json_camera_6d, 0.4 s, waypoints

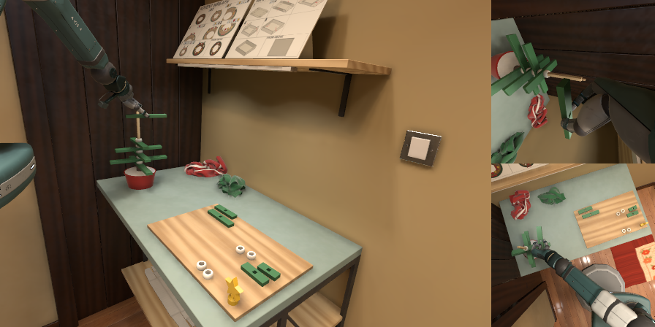R -401 -198 1068, 59 57 57, -51 -29 81, 11, tips 15 28 124, 15 64 125, 7 45 63. Base. Camera 520, 8 -95 -30
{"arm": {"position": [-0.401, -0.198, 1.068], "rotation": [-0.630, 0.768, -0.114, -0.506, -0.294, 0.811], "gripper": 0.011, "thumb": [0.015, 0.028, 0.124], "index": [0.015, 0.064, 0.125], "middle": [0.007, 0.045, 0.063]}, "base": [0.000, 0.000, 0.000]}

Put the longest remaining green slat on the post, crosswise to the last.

{"arm": {"position": [-0.458, -0.253, 1.129], "rotation": [-0.601, 0.780, -0.174, -0.592, -0.288, 0.752], "gripper": 0.000, "thumb": [0.016, 0.039, 0.121], "index": [0.017, 0.055, 0.122], "middle": [0.007, 0.044, 0.064]}, "base": [0.000, 0.000, 0.000]}
